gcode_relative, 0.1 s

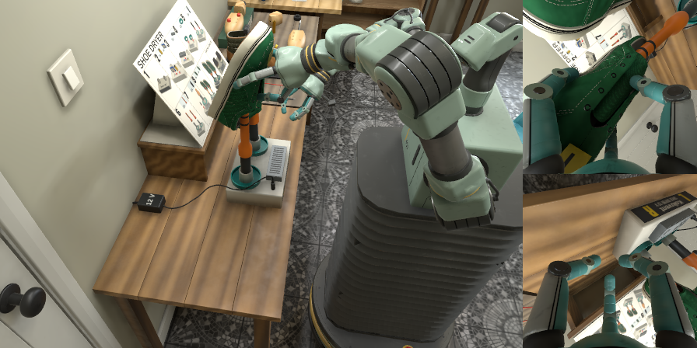R 430 -316 90, 52 55 -65, 30 60 74, 31, tips 0 -24 147, 20 12 146, -21 12 147. L 509 -14 415, 83 -15 -54, -53 12 -84, 88, tips 0 41 146, 52 -27 147, -50 -24 147. Base. Camera 369 772 951, 10 -67 -73, -99 -15 1

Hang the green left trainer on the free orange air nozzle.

T1 G91 G1 X0.0 Y0.0 Z0.0 A0.0 B0.0 C0.0 S31.1
T2 G91 G1 X1.5 Y-0.5 Z-15.3 A0.3 B1.1 C1.4 S72.3
